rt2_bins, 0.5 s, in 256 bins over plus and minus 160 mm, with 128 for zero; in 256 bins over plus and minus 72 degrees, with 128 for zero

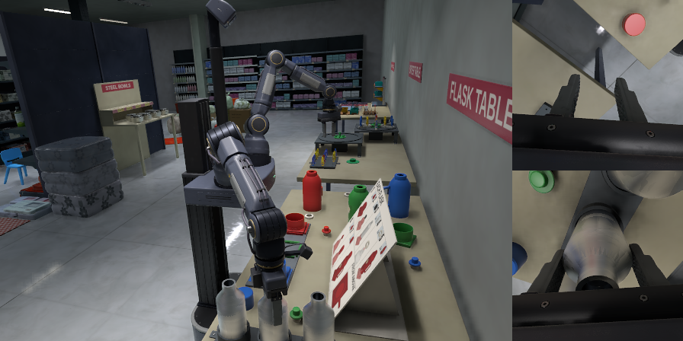R 372 -716 122, 0 0 -100, 50 -87 0, 72. L 389 417 307, 0 0 -100, -82 -57 0, 41. Base. Camera 572 -1365 690, -30 90 -30, 95 30 -6

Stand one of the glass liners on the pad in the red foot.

0 128 128 149 128 128 128 108 128 128 128 128 128 128 161 128 128 128
